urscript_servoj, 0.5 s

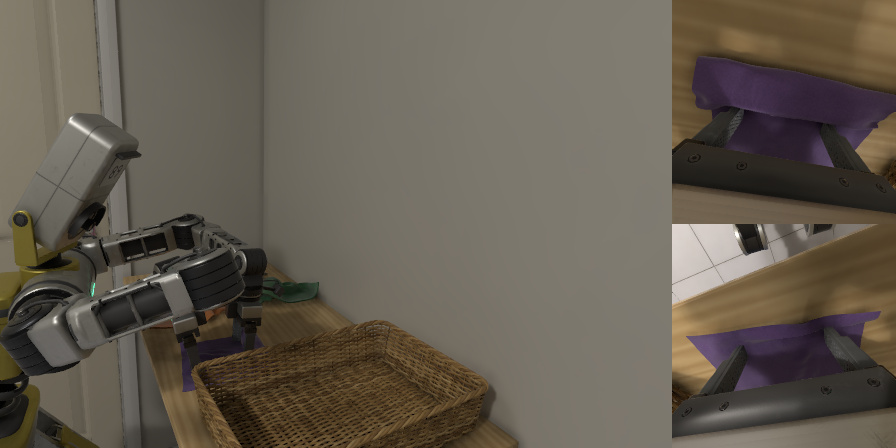R joints 115 26 -103 133 -86 76 -75, 305 -60 15, 19 0 -98, 1 100 0, 100. L joints 102 3 -97 79 109 -88 -106, 416 -53 19, -10 0 -99, -1 -100 0, 100. Torso joints 278. Base. Camera 181 -1028 532, 43 88 -21, 90 -43 4
servoj([2.0050, 0.4621, -1.8028, 2.3160, -1.4929, 1.3335, -1.3097]) # right
rq_move(24) # right
servoj([1.7821, 0.0518, -1.6988, 1.3733, 1.9012, -1.5329, -1.8530]) # left
rq_move(24) # left
set_torso([0.278])
set_base([0.000, 0.000, 0.0000])

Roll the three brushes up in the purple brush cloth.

servoj([2.0461, 0.5358, -1.7526, 2.2948, -1.3518, 1.3891, -1.2754]) # right
rq_move(117) # right
servoj([1.8393, 0.1401, -1.6721, 1.5085, 1.9175, -1.5331, -1.6361]) # left
rq_move(117) # left
set_base([0.000, 0.000, 0.0002])
